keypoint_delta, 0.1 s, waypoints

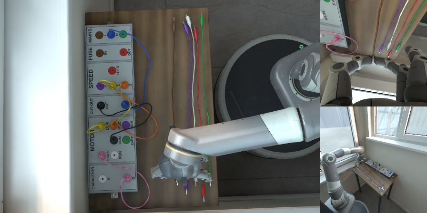R 33 1240 -57, -5 96 -27, 99 9 14, 4, tips 0 -16 159, 30 95 176, 0 12 161, -30 95 176. Base. Camera 1373, -1 99 12, 100 1 0

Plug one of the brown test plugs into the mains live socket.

R500480490490505529481506529t500512492i500501500m500481488r500501499 B500500500
